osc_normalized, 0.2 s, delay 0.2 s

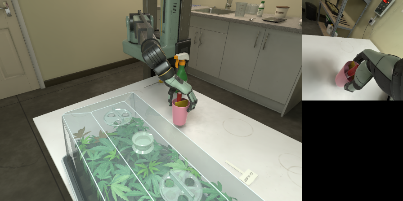R 359 703 114, 0 0 -100, -57 82 0, 65, tips 15 7 125, 21 87 125, 4 87 125, -12 82 122. Camera 886 1164 566, -53 -66 -53, -78 63 0

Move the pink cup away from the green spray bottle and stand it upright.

[-0.063, 0.053, -0.043, -0.005, -0.004, 0.047, -0.04, 0.000, 0.000, 0.000, 0.000, 0.000, 0.000, 0.000, 0.000, 0.000, 0.000, 0.000, 0.000]
